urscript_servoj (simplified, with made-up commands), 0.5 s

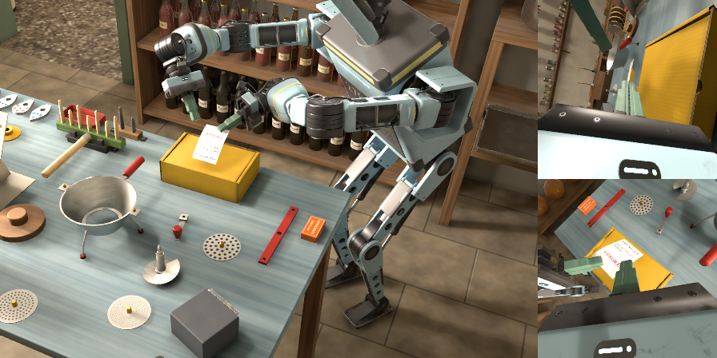R joints 113 25 -63 59 -71 86 -58, 643 -100 212, -4 67 -74, 100 6 -1, 0. L joints 125 -5 -108 98 24 -102 -147, 571 -68 167, 95 13 -28, -25 -21 -95, 0. Torso joints 372. Base. Camera 1238 1341 1265, -39 -66 -64, -88 48 5
right: servoj([1.9762, 0.4290, -1.0979, 1.0374, -1.2393, 1.5043, -1.0091])
right: rq_move(255)
left: servoj([2.1731, -0.0801, -1.8807, 1.7041, 0.4263, -1.7804, -2.5577])
left: rq_move(254)
set_torso([0.372])
set_base([0.000, 0.000, 0.0000])

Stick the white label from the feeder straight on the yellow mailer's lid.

left: servoj([2.1610, -0.1263, -1.8749, 1.6587, 0.4337, -1.8071, -2.5528])
left: rq_move(255)
set_base([0.000, 0.000, 0.0001])
